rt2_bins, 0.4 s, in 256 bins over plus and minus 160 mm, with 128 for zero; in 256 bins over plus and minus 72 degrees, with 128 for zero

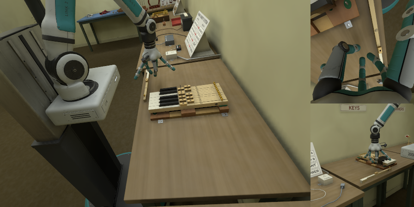R 331 311 99, -4 -2 -100, -28 96 0, 27, tips 0 -21 147, 113 -36 129, 12 17 146, -13 18 146, -109 -35 133. Base. Camera 426 -535 537, -12 78 -61, 98 1 -17

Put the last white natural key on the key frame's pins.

0 100 149 128 129 126 198 211 128 128 128 128 128 128 128 128 128 128 128 128 128 128 128 128 128 128
